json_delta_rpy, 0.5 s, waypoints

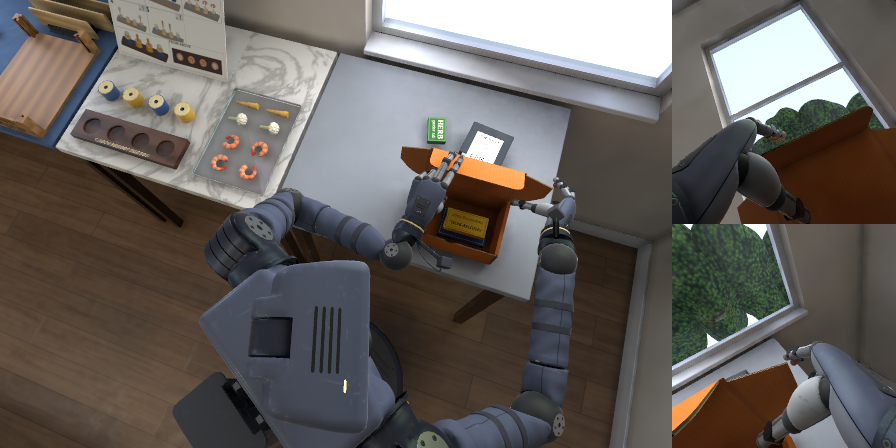R 696 -28 1010, 21 79 -57, 97 -26 0, 96, tips 15 -12 123, 23 106 124, 6 106 125, -10 40 67, -22 39 60. L 533 121 1084, 86 20 -46, -40 -26 -88, 96, tips 15 12 123, 23 -101 126, 6 -106 125, -10 -40 66, -22 -39 59. Base. Camera 94 -93 2010, 17 31 -94, 77 -64 -7

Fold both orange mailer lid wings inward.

{"right": {"position": {"x": -0.4, "y": 0.0, "z": 0.2}, "thumb": {"thumb_x": -0.2, "thumb_y": 0.3, "thumb_z": 0.1}, "index": {"index_x": -0.1, "index_y": 0.1, "index_z": 0.0}, "middle": {"middle_x": -0.2, "middle_y": 0.0, "middle_z": 0.0}, "ring": {"ring_x": -0.5, "ring_y": -0.1, "ring_z": 0.5}, "little": {"little_x": 0.4, "little_y": 0.0, "little_z": 0.2}}, "left": {"position": {"x": -15.5, "y": 87.5, "z": 8.9}, "rotation": {"roll": -28.8, "pitch": 4.9, "yaw": 5.1}, "thumb": {"thumb_x": -0.1, "thumb_y": 0.1, "thumb_z": 0.3}, "index": {"index_x": 0.6, "index_y": -3.7, "index_z": -1.5}, "middle": {"middle_x": -0.2, "middle_y": 0.5, "middle_z": 0.0}, "ring": {"ring_x": 0.0, "ring_y": 0.0, "ring_z": 0.1}, "little": {"little_x": 0.0, "little_y": -0.1, "little_z": 0.1}}}
